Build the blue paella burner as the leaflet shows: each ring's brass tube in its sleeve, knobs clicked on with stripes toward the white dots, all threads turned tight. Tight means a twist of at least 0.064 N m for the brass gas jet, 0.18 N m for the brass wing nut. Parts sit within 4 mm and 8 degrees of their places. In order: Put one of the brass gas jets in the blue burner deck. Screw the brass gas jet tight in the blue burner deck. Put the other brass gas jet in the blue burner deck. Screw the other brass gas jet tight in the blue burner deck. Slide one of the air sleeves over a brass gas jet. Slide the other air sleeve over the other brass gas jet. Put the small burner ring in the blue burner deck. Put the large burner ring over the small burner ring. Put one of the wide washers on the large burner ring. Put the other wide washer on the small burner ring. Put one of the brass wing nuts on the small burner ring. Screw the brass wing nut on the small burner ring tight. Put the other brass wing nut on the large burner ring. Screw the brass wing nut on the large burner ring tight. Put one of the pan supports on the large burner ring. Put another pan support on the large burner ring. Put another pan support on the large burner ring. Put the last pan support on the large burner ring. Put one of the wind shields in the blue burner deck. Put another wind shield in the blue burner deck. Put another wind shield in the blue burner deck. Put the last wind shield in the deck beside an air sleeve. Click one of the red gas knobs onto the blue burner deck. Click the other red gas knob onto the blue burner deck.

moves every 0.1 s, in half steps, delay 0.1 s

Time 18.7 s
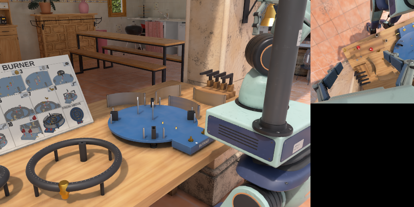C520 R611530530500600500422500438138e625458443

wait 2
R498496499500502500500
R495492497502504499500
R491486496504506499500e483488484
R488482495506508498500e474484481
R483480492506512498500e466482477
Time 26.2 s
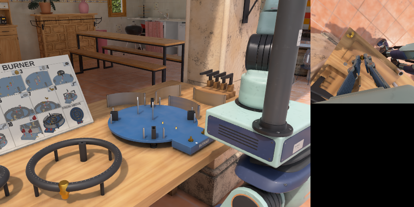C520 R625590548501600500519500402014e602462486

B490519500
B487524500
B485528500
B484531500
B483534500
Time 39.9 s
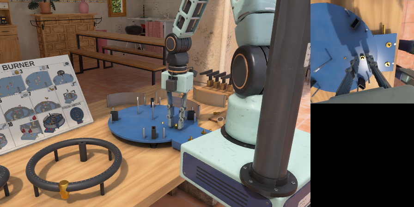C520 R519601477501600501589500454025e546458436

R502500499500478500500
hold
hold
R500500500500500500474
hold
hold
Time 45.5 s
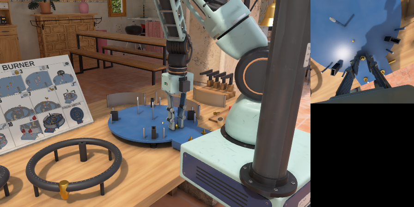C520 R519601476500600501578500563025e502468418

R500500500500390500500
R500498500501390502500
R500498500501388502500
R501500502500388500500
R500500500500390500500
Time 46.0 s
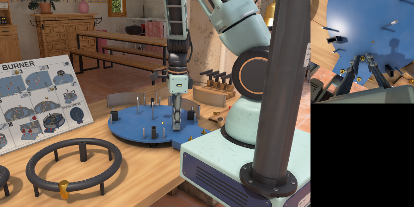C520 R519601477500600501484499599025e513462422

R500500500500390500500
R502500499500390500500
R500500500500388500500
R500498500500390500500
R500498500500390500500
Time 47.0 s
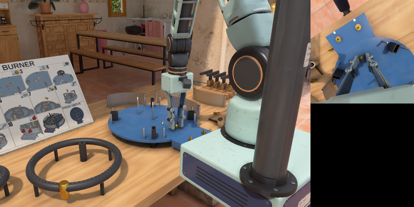C520 R519601477500600501429501429025e533458431

R500500500500388500500
R500500500500388500500
R500500500500392500500
R499500498500390500500
R500500500500390500500e526502509
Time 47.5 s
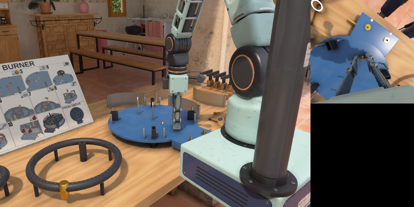C520 R519602477501600501516501401025e540457433

R501500502500388500500
R500500500500388500500
R500500500500398500500
R500500500500438500500
R500500500500478500500
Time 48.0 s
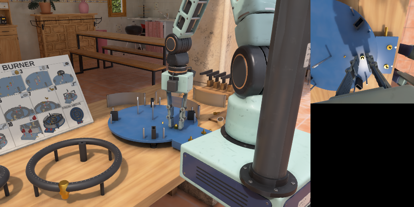C520 R519602477501600501593500462025e547458436

hold
hold
R500500500498500501474
hold
hold
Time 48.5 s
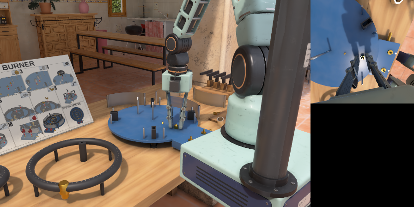C520 R519602477500600500596500472015e549459437

hold
R498500501502508499500
R498500501502548499500
R498500501501590502500
R498500501501608502500
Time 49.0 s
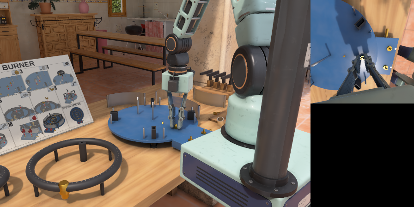C520 R519602477501600501586500449014e547458436

R498500501500610500500
R498500501500610500500
R498500501500610500500
R498500501500612500500
R498500501500612500500
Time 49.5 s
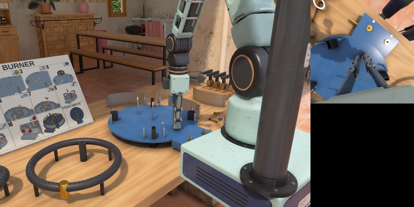C520 R519601477500600501501501400014e540458433

R498500501500612500500
R496500501500612500500e460502485
R496502501500612500500
R498502501500612500500
R498502501500610500500
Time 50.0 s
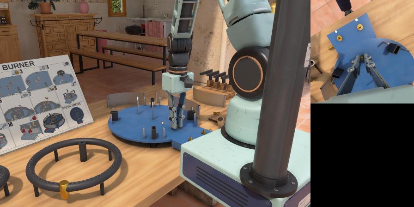C520 R519601477500600501409500459014e529458429

R498502501500612500500
R498502501500610500500
R498502501500610500500
R498502499500612500500
R498502499500610500500
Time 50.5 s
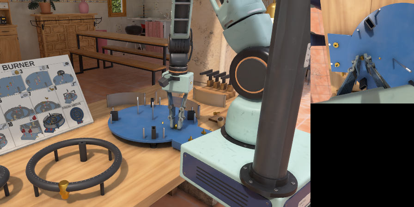C520 R519601477500600501419499558014e520460425

R498502499500612500500
R498502499500612500500
R498502499500610500500
R498502499498612501500
R498502499498610501500e452524485
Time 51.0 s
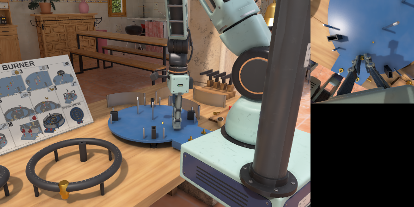C520 R519601477500600501500499600014e513462422

R498502499499610498500
R498502499499610498500
R499502498500610500500
R499502496498610501500
R497502497498610499500
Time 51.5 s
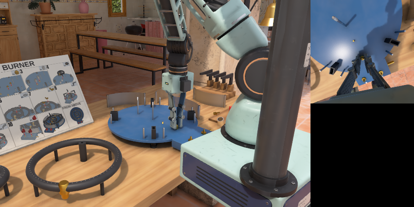C520 R519601477500600501587500550014e501469417

R497502497498610499500
R497502497500604500500
R497502497500566500500
hold
hold
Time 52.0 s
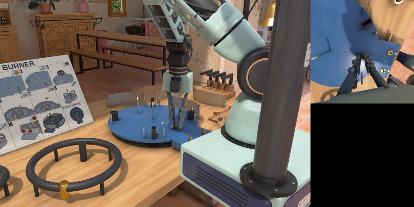C520 R519601477500600501596500471014e492476413

hold
R497502497498498501511
hold
hold
hold
R502500499500476500500
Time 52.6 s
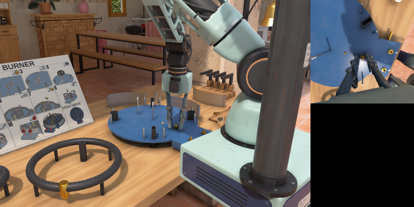C520 R519601476500600501596500472025e492476414

R502500499500430500500
R500500500500400500500
R501500502500390500500
R500500500500388500500e536474515
R500500500501388502500
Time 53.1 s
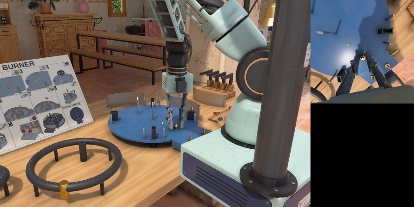C520 R519602477500600501589499545025e500469417

R500498500501390502500
R500498500500390500500
R500500500500388500500
R500500500500388500500
R500498500501390502500
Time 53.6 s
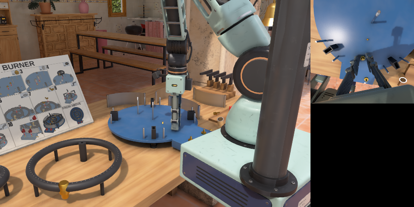C520 R519602477500600501505499600025e511463422

R500498500501390502500
R501500502500390500500
R500500500500390500500
R500500500500388500500
R500500500500388500500
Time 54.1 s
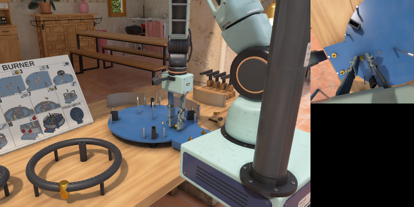C520 R519602477500600501416500555025e521459426

R500500500500388500500
R500498500500392500500
R500498500500392500500
R500500500500390500500
R501500502500388500500e526498511
